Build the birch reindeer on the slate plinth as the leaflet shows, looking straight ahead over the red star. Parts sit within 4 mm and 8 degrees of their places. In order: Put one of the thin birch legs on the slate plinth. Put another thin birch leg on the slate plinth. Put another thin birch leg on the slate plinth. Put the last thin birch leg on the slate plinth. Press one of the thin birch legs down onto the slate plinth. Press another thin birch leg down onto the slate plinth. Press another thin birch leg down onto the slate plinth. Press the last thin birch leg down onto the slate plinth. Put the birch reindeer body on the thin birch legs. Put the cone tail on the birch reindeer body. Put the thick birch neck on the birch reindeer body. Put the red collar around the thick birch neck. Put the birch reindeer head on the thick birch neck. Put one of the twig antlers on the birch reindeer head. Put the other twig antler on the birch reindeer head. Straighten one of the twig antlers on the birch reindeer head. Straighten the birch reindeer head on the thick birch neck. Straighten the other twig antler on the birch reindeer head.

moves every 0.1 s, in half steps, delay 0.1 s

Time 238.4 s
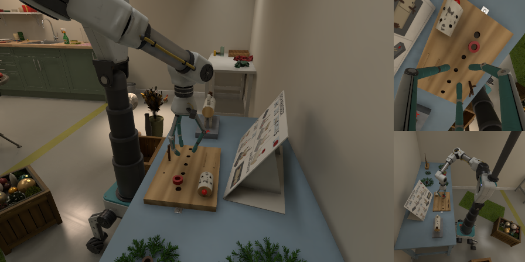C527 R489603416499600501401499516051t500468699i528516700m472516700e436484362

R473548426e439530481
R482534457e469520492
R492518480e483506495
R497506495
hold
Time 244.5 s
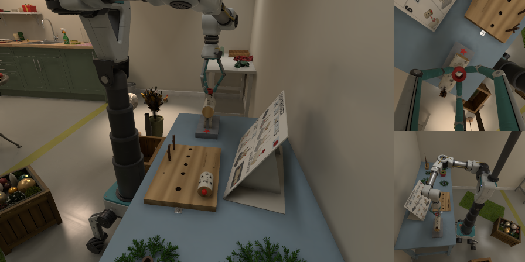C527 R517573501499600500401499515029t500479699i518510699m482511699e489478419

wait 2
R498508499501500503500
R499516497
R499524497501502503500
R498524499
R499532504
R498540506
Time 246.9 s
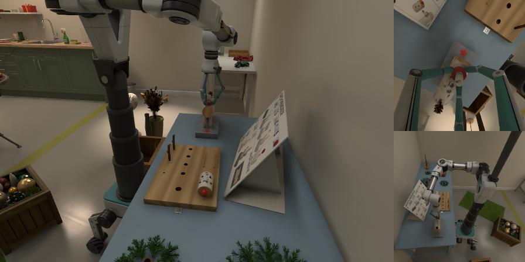C527 R516588501498600501401498516031t500478699i518511699m480511700e490487420

Rt500498500i502501500m498501500
Rt500494500i505503500m495503500
Rt500489501i510506500m491506500
Rt500485501i514508500m487508500
Rt500483500i516509500m485509500
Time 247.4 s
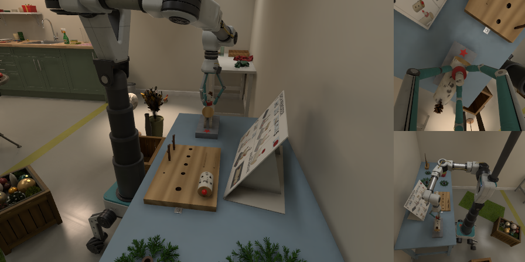C527 R516588501498600501401498516045t500470699i524514699m475514700e490487420

Rt500487500i512507500m488507500
hold
hold
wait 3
R499494502
R499478502
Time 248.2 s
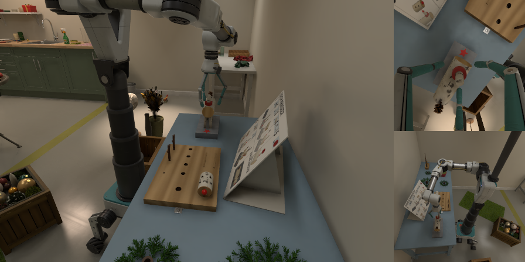C527 R516588501498600501401498516082t500452700i541524700m459524700e490487420

R499458502
R499440502
R499432502
R500434494
R496444480
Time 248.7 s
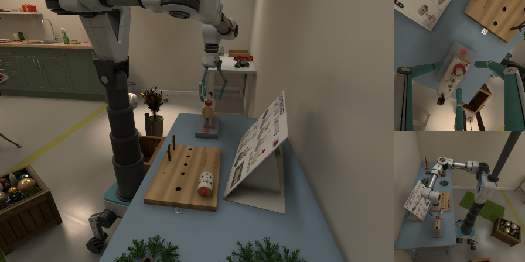C527 R517580501498600501401498516082t500452700i541524700m459524700e489483419

R494464448
R489484417
R486506384
R485520369498500499500e444502394
R484534360e435504393
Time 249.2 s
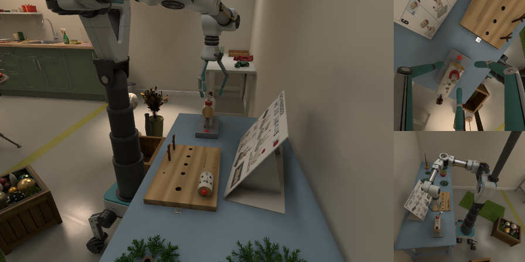C527 R516573489498600501401498516082t500452700i541524700m459524700e484478408

R484538360
R481544362
R483542362
R481544362
R483544362498498499500
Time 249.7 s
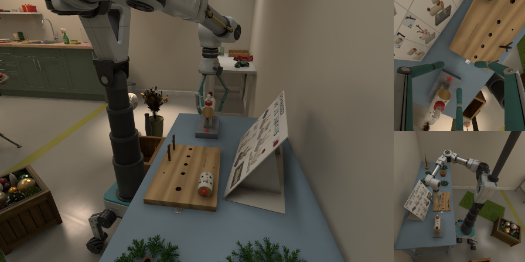C527 R512581459499600501401499516082t500452700i541524700m459524700e470480386

R482544360e414516426
R483544362e414514433
R484544360e414512439
R483546362e416518446
R484544360e415516450
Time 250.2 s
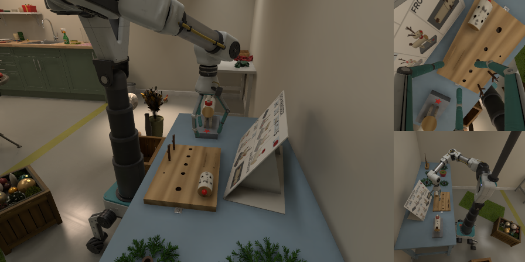C527 R509591430499600501401499515082t500452700i541524700m459524700e452484371

R482546364499500497500e421520458
R484548367e427518464
R485550377
R487546401
R491540430
